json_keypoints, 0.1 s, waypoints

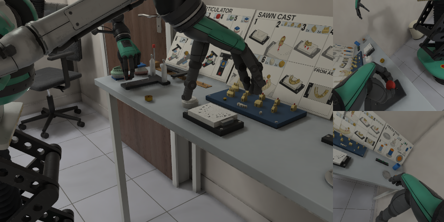R 496 -385 227, 1 0 -100, 100 0 1, 96, tips 15 -12 123, 21 106 124, 4 106 125, -13 107 122, -28 104 102. L 423 341 53, 0 -2 -100, -17 99 -2, 20, tips 15 -27 124, 24 -62 126, 6 -64 125, -10 -43 56, -22 -42 51. Base. Camera 276 -902 428, 21 89 -39, 97 -25 -5
{"right": {"points": [495.1, -384.2, 347.0, 438.2, -384.4, 226.5, 554.2, -384.8, 227.5], "thumb": [15.0, -12.0, 123.1], "index": [21.1, 105.7, 124.2], "middle": [4.0, 106.3, 125.3], "ring": [-12.5, 106.7, 121.6], "little": [-28.1, 104.4, 102.2]}, "left": {"points": [423.6, 343.2, 173.4, 420.1, 360.9, 53.0, 426.8, 321.3, 53.7], "thumb": [14.7, -27.4, 124.3], "index": [23.7, -61.7, 125.5], "middle": [6.2, -63.7, 125.3], "ring": [-10.0, -42.6, 56.1], "little": [-21.8, -41.5, 50.9]}, "base": [0.0, 0.0, 0.000]}

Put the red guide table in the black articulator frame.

{"right": {"points": [496.8, -384.9, 346.8, 438.8, -384.9, 226.8, 554.8, -384.8, 226.8], "thumb": [14.9, -12.0, 123.1]}, "left": {"points": [422.0, 346.9, 166.6, 419.5, 357.9, 46.4, 423.9, 332.2, 46.8], "thumb": [16.7, -43.5, 119.8], "index": [22.1, -53.7, 122.8], "middle": [6.0, -56.8, 122.1], "ring": [-10.2, -42.9, 56.0], "little": [-20.9, -40.6, 51.7]}, "base": [-0.1, -0.3, 0.000]}
